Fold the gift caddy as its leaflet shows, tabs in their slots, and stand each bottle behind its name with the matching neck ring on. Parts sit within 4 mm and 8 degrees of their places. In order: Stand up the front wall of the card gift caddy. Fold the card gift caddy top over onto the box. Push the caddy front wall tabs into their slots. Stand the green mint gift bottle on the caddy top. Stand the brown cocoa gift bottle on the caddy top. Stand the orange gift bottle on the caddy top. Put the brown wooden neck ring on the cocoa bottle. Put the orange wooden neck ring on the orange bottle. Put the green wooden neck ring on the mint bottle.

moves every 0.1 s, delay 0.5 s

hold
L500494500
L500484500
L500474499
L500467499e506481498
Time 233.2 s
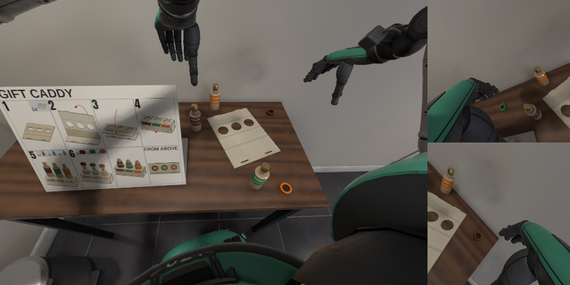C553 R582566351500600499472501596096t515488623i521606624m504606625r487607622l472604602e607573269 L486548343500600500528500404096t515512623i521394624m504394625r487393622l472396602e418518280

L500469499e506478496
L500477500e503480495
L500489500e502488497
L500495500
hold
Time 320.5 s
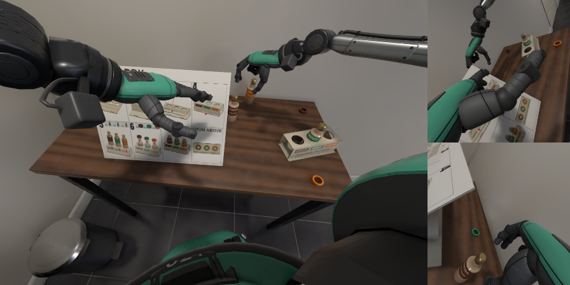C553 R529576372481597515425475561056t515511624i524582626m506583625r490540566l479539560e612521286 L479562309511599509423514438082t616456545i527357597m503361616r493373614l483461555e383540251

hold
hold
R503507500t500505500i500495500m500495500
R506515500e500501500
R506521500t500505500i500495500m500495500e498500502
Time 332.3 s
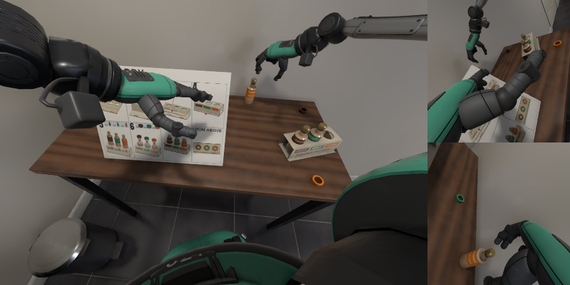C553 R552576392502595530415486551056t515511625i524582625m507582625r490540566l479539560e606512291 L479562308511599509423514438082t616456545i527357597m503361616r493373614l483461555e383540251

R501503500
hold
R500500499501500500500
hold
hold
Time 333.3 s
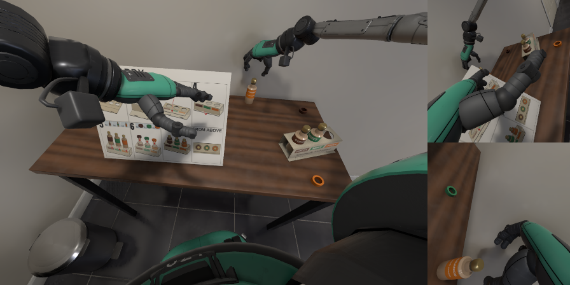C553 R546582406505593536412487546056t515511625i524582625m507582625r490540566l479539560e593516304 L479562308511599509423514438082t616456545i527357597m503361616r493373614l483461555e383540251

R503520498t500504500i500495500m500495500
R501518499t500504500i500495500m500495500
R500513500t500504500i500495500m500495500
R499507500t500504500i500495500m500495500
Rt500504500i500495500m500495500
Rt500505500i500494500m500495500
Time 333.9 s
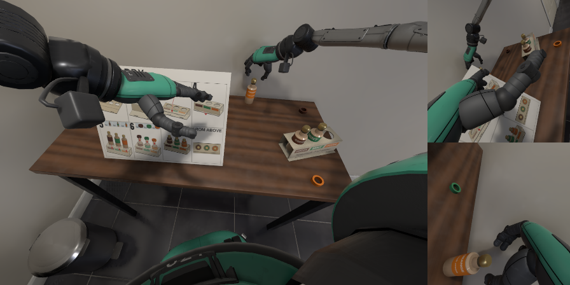C553 R547586405505593536412487546048t515515625i524578626m507578625r490540566l479539560e594518304 L479562309511599509423514438082t616456545i527357597m503361616r493373614l483461555e383540251

Rt500505500i500494500m500495500
Rt500505500i500494500m500495500
Rt500505500i500494500m500495500
Rt500505500i500494500m500495500
Rt500505500i500494500m500495500
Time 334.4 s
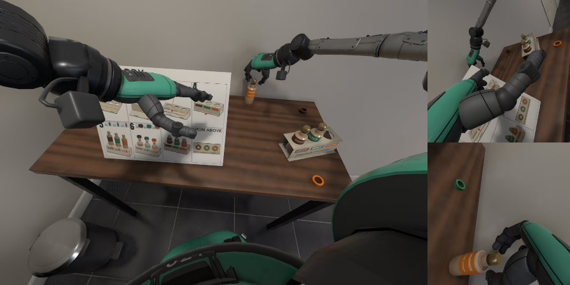C553 R547592405505593536412487546033t515521625i524569626m507570625r490540566l479539560e593521305 L479562308511599509423514438082t616456545i527357597m503361616r493373614l483461555e383540251

Rt500501500i500499500m500495500
Rt500506498i499497499m500498499
Rt501515495i498493497m499495497r500500498l500501498
Rt502521493i498490496m499493496r500500497l501500497
Rt502519494l501500497
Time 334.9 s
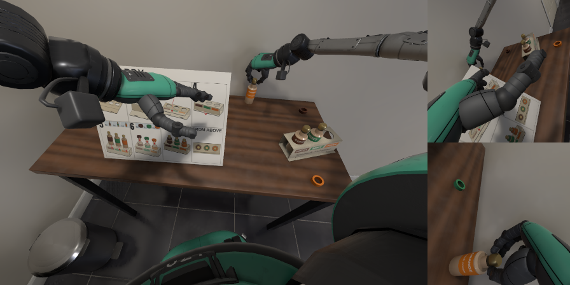C553 R547592405505593536412487546019t515528625i524561626m507563625r490540566l479539560e593521305 L479562309511599509423514438082t616456545i527357597m503361616r493373614l483461555e383540251

Rt502519494i498490496m500491496r500500497l501500497
Rr500500497
Ri498490497l500500498
Rt502520494r500500497l500500498
Ri498489496l500500498
Rt502521493m499490496r499500497l500501498
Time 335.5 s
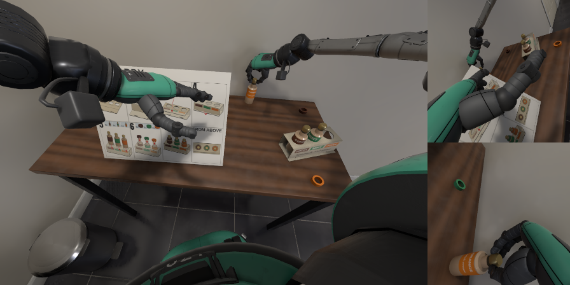C553 R547592405505593536412487546015t515530624i524559625m506561625r491540563l480539557e593521304 L479562308511599509423514438082t616456545i527357597m503361616r493373614l483461555e383540251

R500498500r499501498l500501498
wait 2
R500499499r500501499l500501499
hold
R501494499
R501483499r500501499
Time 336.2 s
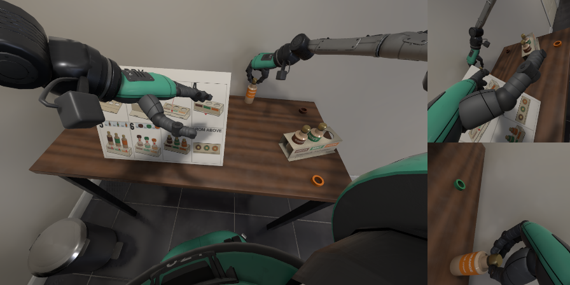C553 R547592405505593536412487546015t515530624i523559625m506561625r490540558l479540552e593521304 L479562308511599509423514438082t616456545i527357597m503361616r493373614l483461555e383540251

R509476491501502500500
R521475477501504500500e524480476
R532480465500505500500r500502499l500501500e534481463
R537485459500506500500e537490458
R536489460499506501500e537503456
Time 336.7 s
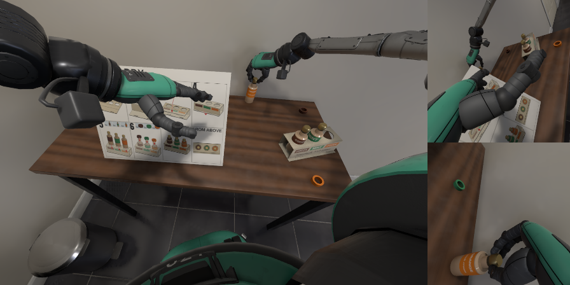C553 R547591405505593536412487546015t515530624i523559625m506561625r490541557l478541551e594521304 L479562308511599509423514438082t616456545i527357597m503361616r493373614l483461555e383540250

R531493465499505501500e534520458
R527493470499504500500e531544461
R523494472499503499500e525573463
R523493473499504499500e513582466
R526493473499505499500e503569469
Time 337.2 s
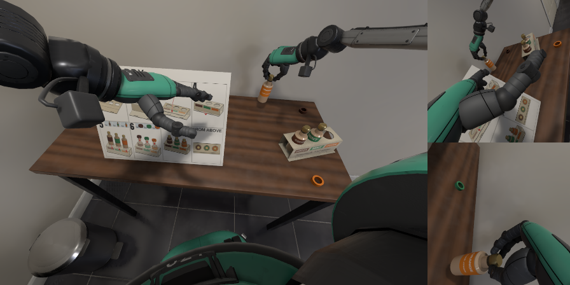C553 R561581391508593537416486553015t515530624i523559625m506561625r490543556l478542551e606513291 L479562309511599509423514438082t616456545i527357597m503361616r493373614l483461555e383540251

R530492470499505499500e498553469
R534491465499506499500e495546466
R539490460499507500500e493540463
R541490457499507499500e492533462
R542490457499507499500e492525464
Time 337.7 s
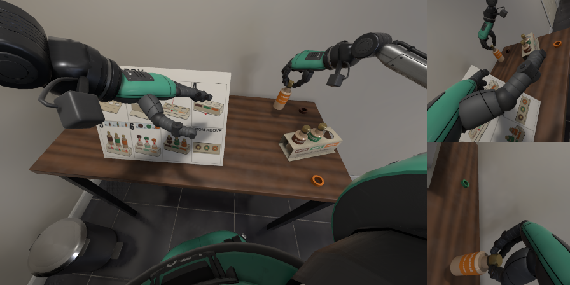C553 R573577375510593536420486559015t515530624i523559625m506561625r490543556l478542551e620540270 L479562308511599509423514438082t616456545i527357597m503361616r493373614l483461555e383540250

R541490457499507499500
R539492459499506499500
R535497462499505499500
R528505471499504500500
R515512484499503500500
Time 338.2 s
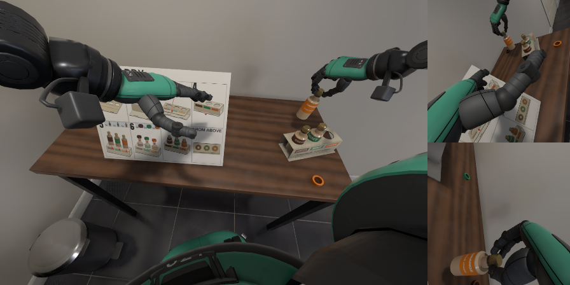C553 R591573356513593535427485567015t515530624i523559625m506561625r490543556l478542551e617564253 L479562309511599509423514438082t616456545i527357597m503361616r493373614l483461555e383540251

R506513495
R501508500499500499500
hold
R500499499
hold
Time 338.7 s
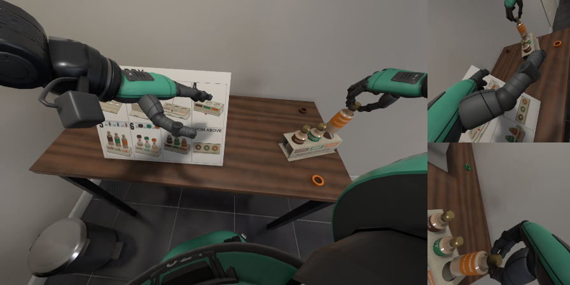C553 R608572339516593534434485573015t515530624i523559625m506561625r490543556l478542551e611574238 L479562309511599509423514438082t616456545i527357597m503361616r493373614l483461555e383540251

hold
R500500502497500499500
R500501505494500498500
R500501506495500498500
R500502506
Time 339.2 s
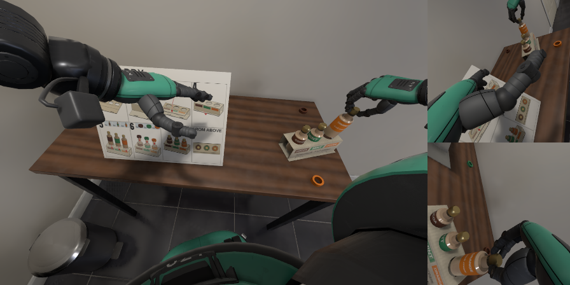C553 R608575338517593533434486574015t515530624i523559625m506561625r490543556l478542551e610575236 L479562308511599509423514438082t616456545i527357597m503361616r493373614l483461555e383540251

R499504503
R499507501
R500509499
R500512499
R500516499
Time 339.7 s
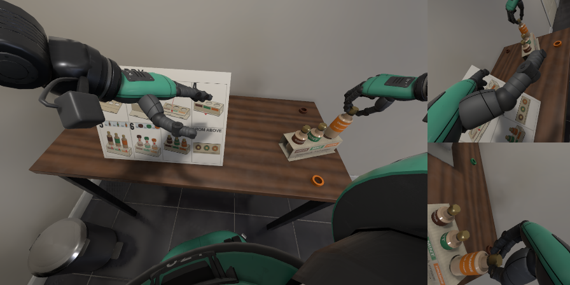C553 R609576340519594527434492574015t515530624i523559625m506561625r490543556l478542551e612572238 L479562308511599509423514438082t616456545i527357597m503361616r493373614l483461555e383540250

R500521499e496504491
R500523499
R500522499
R500515499
R500509499t501521493
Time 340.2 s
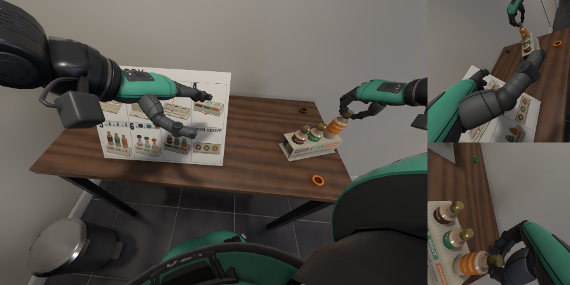C553 R609581340519594527434492574015t515530624i523559625m506561625r490543556l478542551e611573238 L479562308511599509423514438082t616456545i527357597m503361616r493373614l483461555e383540251

hold
R500501499
hold
hold
R500498500
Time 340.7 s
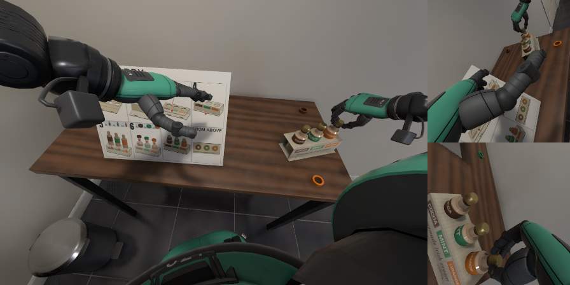C553 R609591340519594528434492574015t515530624i523559625m506560625r490543556l478542551e609576234 L479562308511599509423514438082t616456545i527357597m503361616r493373614l483461555e383540251

R500497500
R500497501498500499500
R500498502496500499500
R499499502496500499500
R499500501
R500501499
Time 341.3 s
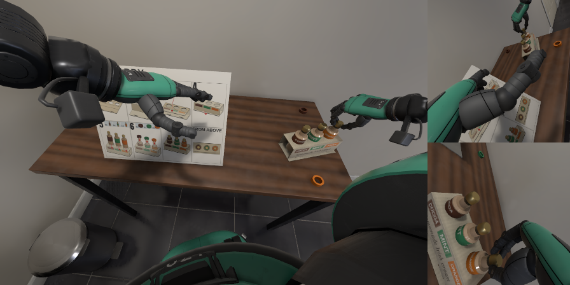C553 R609591340519594527434492574015t514530624i523559625m506560625r490543556l478542551e608576233 L479562308511599509423514438082t616456545i527357597m503361616r493373614l483461555e383540251

R500501499
hold
hold
hold
Rt500511497i499495498m500495498
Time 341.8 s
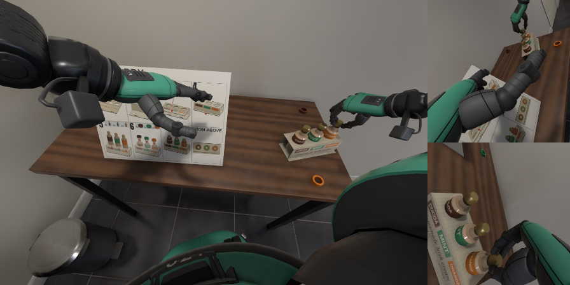C553 R608591341520595523434496575015t514530624i523559625m506561625r490543556l478542551e610574236 L479562308511599509423514438082t616456545i527357597m503361616r493373614l483461555e383540251

Rt501500500i500500501m500499500
R500501500t500499500i500501500m500501500
Rt500499500i500501500m500502500
Rt500499500i500502500m500502500
Rt500498500i500503500m500503500
Rt500492500i500511500m500508500r500498504l501498502
Rt501487500i500515500m500514500l500499503
R500499500t501487500i500516500m500515500r500498507l501498506
Rt501492500l500499504
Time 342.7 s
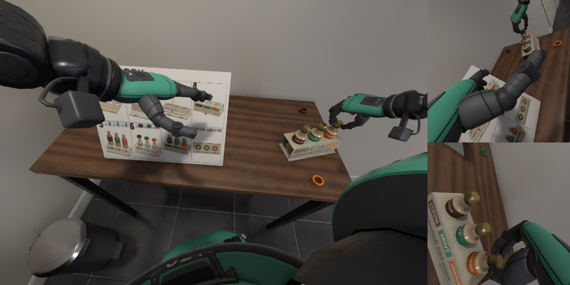C553 R608592341520595523433496575019t514527625i523561626m506563625r490543556l478542551e610574236 L479562308511599509423514438082t616456545i527357597m503361616r493373614l483461555e383540251

Rt500497500
Rm501501500r500500502l500500502
Rr500500502
hold
Rr500500502l500500501
hold
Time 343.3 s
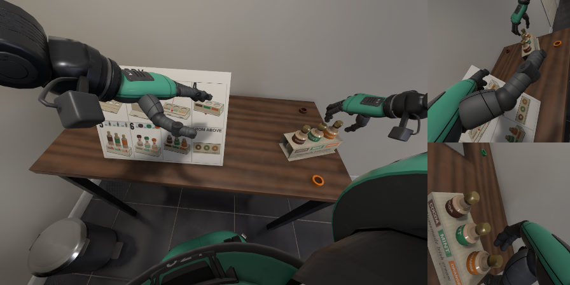C553 R608592341520595523433496575051t515514625i524579626m506579625r490541562l479540556e610574236 L479562308511599509423514438082t616456545i527357597m503361616r493373614l483461555e383540251

R500494500
R500485499l501499501
R494476498499500502500
R484472496497501504500
R471475494495502507500
R459484491492503510500
R452493489490503513500
R451497489489503513500e503496507
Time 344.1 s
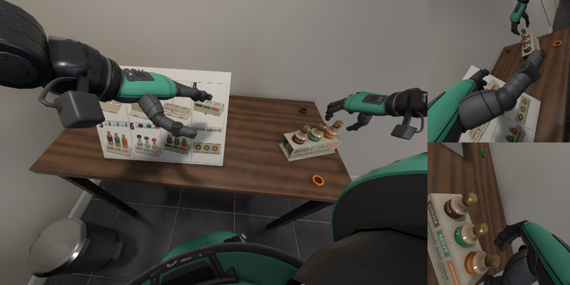C553 R608590341520595523433496575052t515513625i524581626m507580625r490541566l478540559e611574236 L479562308511599509423514438082t616456545i527357597m503361616r493373614l483461555e383540251

R461501491491502511500e502497504
R475509494495501507500
R488511497
R496506499499500501500
hold
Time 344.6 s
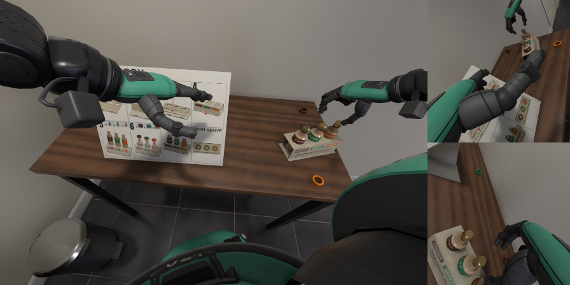C553 R595579337510598515436495577052t515513625i524581626m507580625r490541566l479539560e613572240 L479562308511599509423514438082t616456545i527357597m503361616r493373614l483461555e383540251

hold
R500500500
hold
hold
R501501500
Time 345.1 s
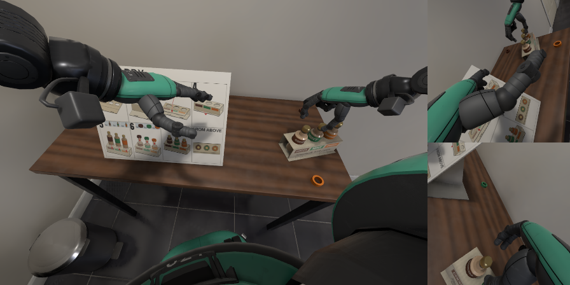C553 R580582334497600505439494579052t515513625i524581626m507580625r490541566l479539560e613572241 L479562309511599509423514438082t616456545i527357597m503361616r493373614l483461555e383540251

hold
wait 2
R499504500499501499500t500505500i500495500m500495500
R498509501497501497500
R498515501497500497500t500505500i500495500m500495500
R498518501498500498500t500505500i500494500m500495500
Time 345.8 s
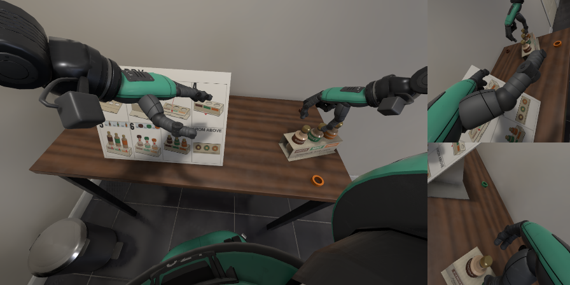C553 R580583334497600504439495579052t515513625i524581626m507580625r490541566l479539560e613572241 L479562309511599509423514438082t616456545i527357597m503361616r493373614l483461555e383540251

R499517500t500504500i500494500m500495500
R500513499t500504500i500494500m500495500
R500507499t500505500i500494500m500495500
Rt500505500i500494500m500495500
Rt500505500i500494500m500495500
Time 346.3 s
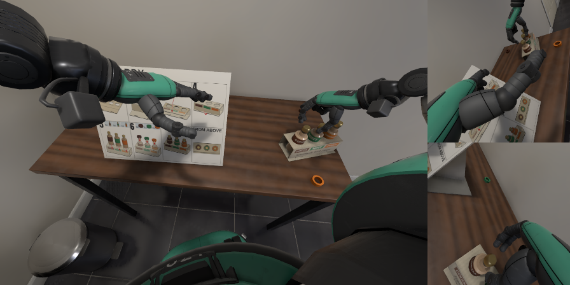C553 R579587334500600501440499580042t515518625i524575626m507575625r490541566l479539560e613571241 L479562309511599509423514438082t616456545i527357597m503361616r493373614l483461555e383540251

Rt500505500i500494500m500495500
Rt500506500i500493500m500495500
Rt500506500i500499500m500499500
Rt500505500i500500499m500501500
R501500500t500505498i499494498m500497499
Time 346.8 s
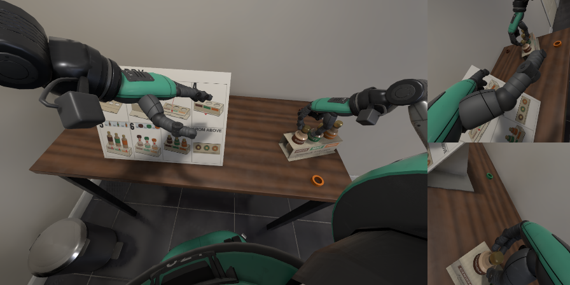C553 R579592334500600500440500580026t515525625i524566626m507567625r490541566l479539560e612572240 L479562309511599509423514438082t616456545i527357597m503361616r493373614l483461555e383540251

Rt501512496i499489497m499491497r500500497l500500498
Rt502519493i498485496m499487495
Rt502521493l501500497
Rt502522493r500500497l501501497
Rt502522492
Rr500500497l500500498
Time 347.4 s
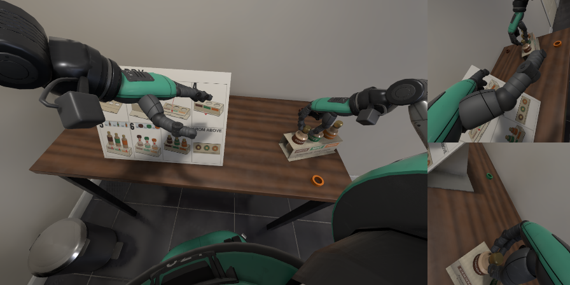C553 R579592334500600500440500580018t515531625i524562626m507565626r490541566l479539560e612572240 L479562309511599509423514438082t616456545i527357597m503361616r493373614l483461555e383540251

Rr499500497l500500498
R500498500
R500497500r500501497l500501498
R499497501498500499500
R497498501496500497500
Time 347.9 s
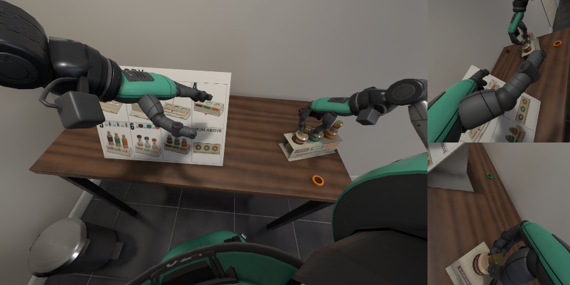C553 R579592334500600501440500580014t515532624i525559626m506562625r491541561l479540555e612572240 L479562309511599509423514438082t616456545i527357597m503361616r493373614l483461555e383540251

R497500501r499501498l500501499
hold
R500501500
R500501499
hold
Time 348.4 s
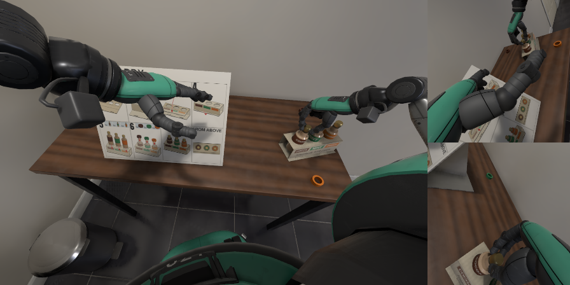C553 R579591334501600499440502580014t515532624i525559626m506562625r490541558l479540553e613571240 L479562309511599509423514438082t616456545i527357597m503361616r493373614l483461555e383540251

hold
R500500500
hold
Rt502516495i498491497m500492497r500501499l500500499
Rt501506499i499497499m500497499r500501500l500501500
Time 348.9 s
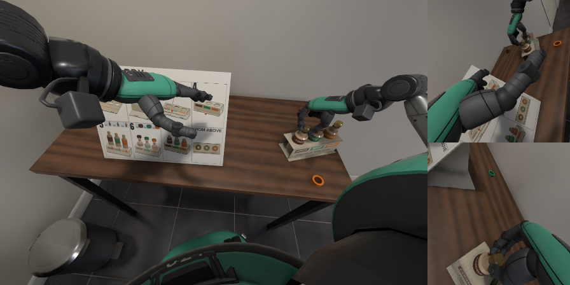C553 R578592334503600497440504580014t515532624i525559626m506562625r490542556l478541552e614570242 L479562309511599509423514438082t616456545i527357597m503361616r493373614l483461555e383540251

Rt500499500i500501500m500501500r500499500l500500501
Rt500499500i500502500r500499500l500500501
Rt500499500i500502500m500502500
Rt500499500i500502500m500502500
Rt500495500i500507500m500506500r500500501l501499501
Rt500489500i500512500m500511500r500499504
Rt500486500i499516500m500515500l501498503
Ri499513500r500499506l501498503
Rr500500505l501499505
Rr500500504
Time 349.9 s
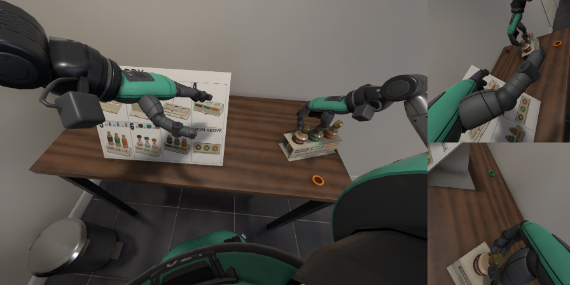C553 R578592334503600497440504580019t515529625i525562626m506564625r490541556l478541552e614570242 L479562309511599509423514438082t616456545i527357597m503361616r493373614l483461555e383540251

Rt501499500
Rr500500502l500500502
hold
hold
R500498500
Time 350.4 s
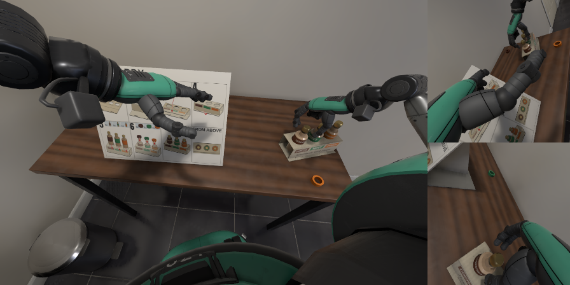C553 R578592334503600497440504580049t514515625i524579626m506580625r490540562l479539555e614570242 L479562309511599509423514438082t616456545i527357597m503361616r493373614l483461555e383540251

R500491500
R501481502
R506474511500501500500
R512473522500503500500
R518481534500504500500
R523492542501506501500e509475528
R525499546501507501500
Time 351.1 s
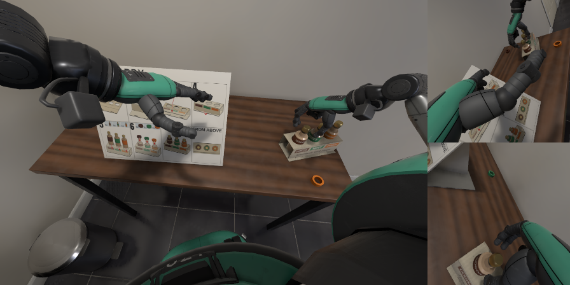C553 R578591334503600497440504580052t515513625i524580626m506581625r490540566l479539560e614570243 L479562309511599509423514438082t616456545i527357597m503361616r493373614l483461555e383540251

R525500547501507500500
R525500547502506500500
R525500547502506500500
R524501546502506501500
R525501544502506500500
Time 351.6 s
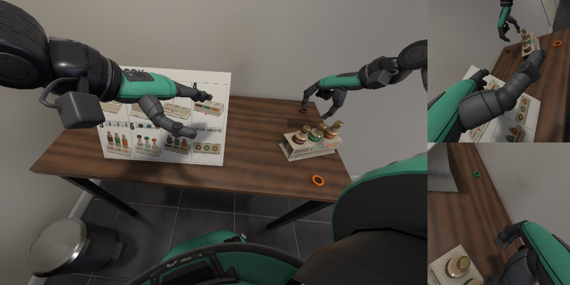C553 R585581347502600497444504583052t515513625i524581626m506581625r490540566l479539560e618561254 L479562309511599509423514438082t616456545i527357597m503361616r493373614l483461555e383540251

R526506542502507500500e488429532
R526511541503509500500
R516528534502508501500
R510540524503508500500
R506548510502507500500
